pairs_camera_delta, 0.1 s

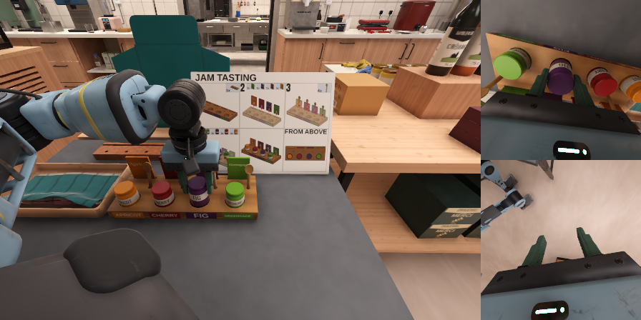R 386 286 46, 1 78 62, 90 -27 33, 60. L -102 67 474, -1 79 61, -100 -1 0, 46. Base. Head 40 38. Camera 418, 0 -79 -62

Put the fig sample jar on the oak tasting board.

R: position x=+0 y=+0 z=+0 | L: position x=+0 y=+3 z=+2 rotation rx=+0.0 ry=+0.1 rz=+0.1 grip=-10 | base forward=+0 left=+0 turn_left=+0.0
